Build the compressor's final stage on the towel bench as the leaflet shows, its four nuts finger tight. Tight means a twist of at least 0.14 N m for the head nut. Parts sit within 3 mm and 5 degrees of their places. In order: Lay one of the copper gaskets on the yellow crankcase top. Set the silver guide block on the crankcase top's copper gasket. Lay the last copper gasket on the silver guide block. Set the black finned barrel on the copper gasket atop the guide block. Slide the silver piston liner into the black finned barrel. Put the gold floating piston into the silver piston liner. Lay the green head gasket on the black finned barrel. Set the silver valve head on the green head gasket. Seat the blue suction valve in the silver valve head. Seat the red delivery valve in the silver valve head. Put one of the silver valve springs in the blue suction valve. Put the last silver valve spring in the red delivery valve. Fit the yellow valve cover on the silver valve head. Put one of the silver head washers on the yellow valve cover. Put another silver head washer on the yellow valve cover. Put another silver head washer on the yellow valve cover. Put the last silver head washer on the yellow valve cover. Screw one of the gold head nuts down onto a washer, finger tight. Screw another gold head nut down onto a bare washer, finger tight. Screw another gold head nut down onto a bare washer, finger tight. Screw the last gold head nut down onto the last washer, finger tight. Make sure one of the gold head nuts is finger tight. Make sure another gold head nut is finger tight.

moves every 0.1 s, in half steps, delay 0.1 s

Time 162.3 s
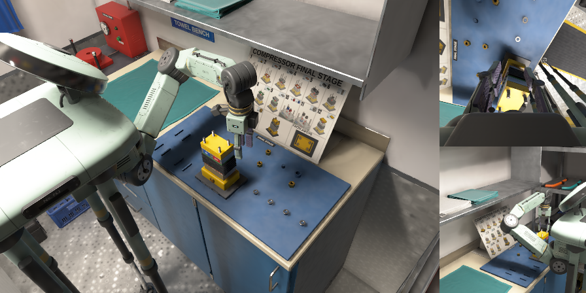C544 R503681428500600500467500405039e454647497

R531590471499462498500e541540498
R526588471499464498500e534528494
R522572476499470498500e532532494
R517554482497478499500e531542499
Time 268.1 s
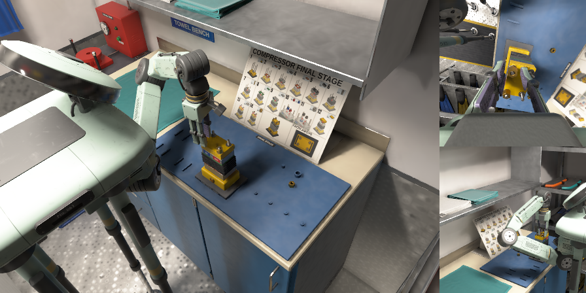C544 R473672440500600500537500593026e419650502

R500498500500394500500e431450467
R502500499500398500500e472480486
R500500500500396500500e492496496
R501500502500394500500e499504503
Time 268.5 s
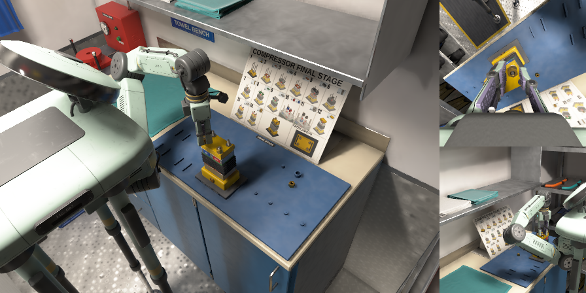C544 R473672440500600500459500591026e410643497

R500500500500394500500e501502502
R500500500500396500500e497498499
R500500500500396500500e503502501
R500500500500396500500e503504503
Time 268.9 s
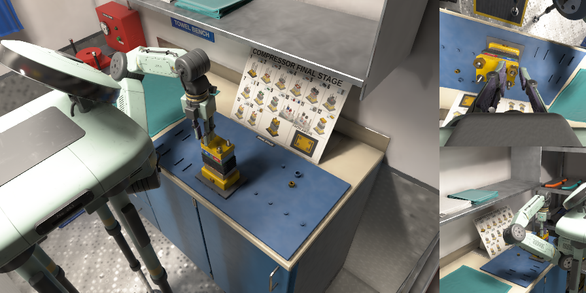C544 R472672440500600500406500533026e410643497

R500500500500394500500e497498499
R500500500500396500500e500500500
R500500500500394500500e499500498
R500502500500396500500e502500499
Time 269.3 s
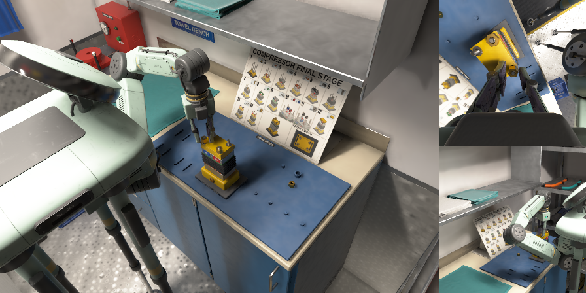C544 R472672440500600500411500455026e410643497

R500500500500394500500e503500501
R500500500500394500500e497498499
R500500500501396502500e503502501
R500500500501396502500e503502503
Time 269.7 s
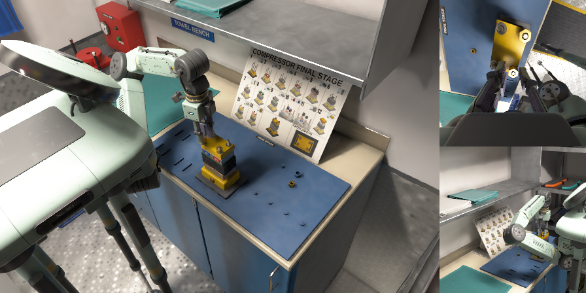C544 R472672440500600500471500404026e410643497

R500500500500394500500e497498499
R500500500500394500500e498500501
R500500500500396500500e498500501
R500500500500394500500e501502502
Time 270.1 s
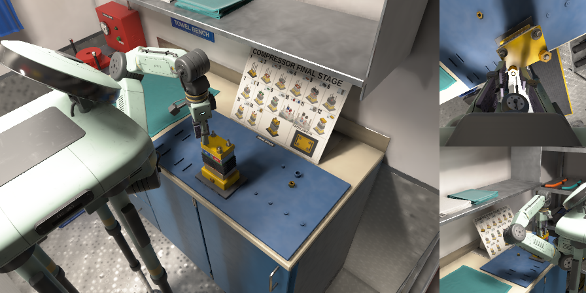C544 R472672440500600500548500413026e410643497

R500500500500394500500e501502502
R500500500500396500500e496498499
R500500500500400500500e501502502
R500500500500438500500e506506505
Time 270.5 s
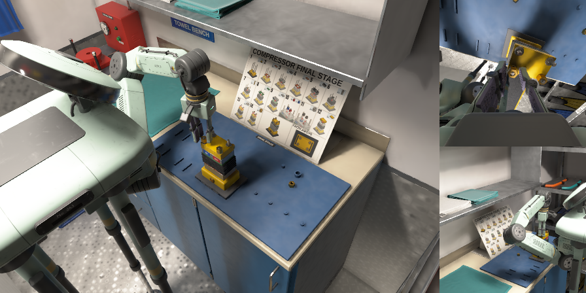C544 R472672440500600500596500473026e410643497

R500500500
hold
hold
R500500500500500500483
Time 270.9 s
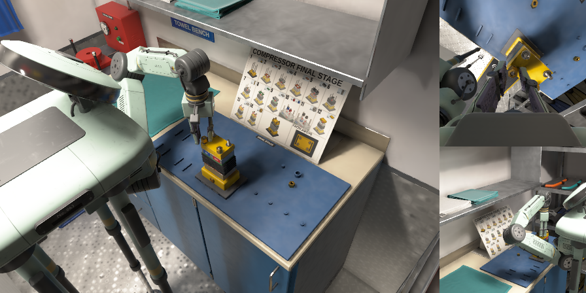C544 R472672440500600500600500491026e410643497

hold
hold
hold
hold
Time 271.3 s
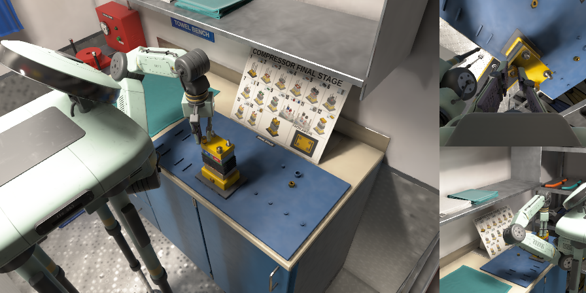C544 R472672440500600500600500491018e410643497

hold
hold
hold
R500500500500544500500
